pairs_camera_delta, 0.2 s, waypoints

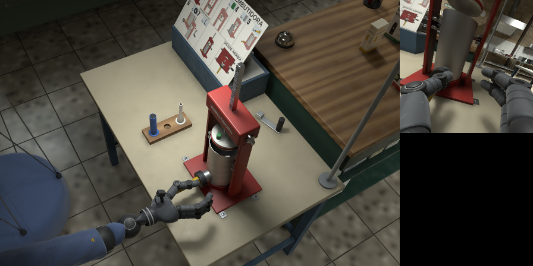R 2 198 1425, 85 -35 39, 52 54 -66, 62, tips 0 -42 177, 15 43 178, -15 42 178. Base. Camera 1387, 5 -58 -81

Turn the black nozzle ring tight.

position x=-27 y=-19 z=+32 rotation rx=-0.1 ry=+0.3 rz=+0.1 grip=+2 thumb thumb_x=+0 thumb_y=-2 thumb_z=+0 index index_x=+0 index_y=+0 index_z=+0 middle middle_x=+0 middle_y=+0 middle_z=+0
